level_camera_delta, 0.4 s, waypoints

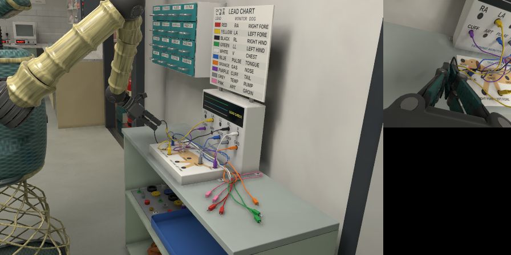R -148 455 1542, 74 64 20, 26 -1 -96, 3. Base. Camera 1328, 1 29 96, 100 -4 0

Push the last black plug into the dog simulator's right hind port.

R537458548501493500499 B500500500
